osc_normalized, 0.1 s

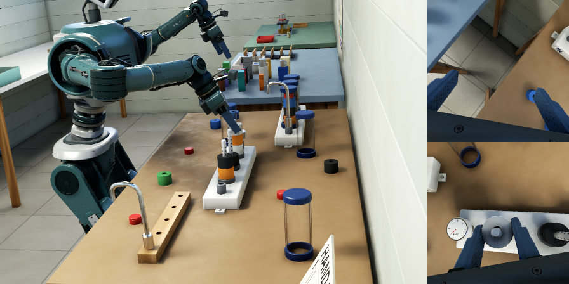R 487 -185 130, 49 13 -86, 26 -97 0, 38. L 345 504 234, 37 18 -91, 44 -90 0, 110. Base. Camera 753 -1750 588, -20 93 -30, 98 18 -8

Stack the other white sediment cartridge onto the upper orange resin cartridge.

[0.000, 0.000, 0.005, 0.000, 0.000, 0.000, -0.01, 0.000, 0.000, 0.000, 0.000, 0.000, 0.000, -1.00, 0.000, 0.000, 0.000]
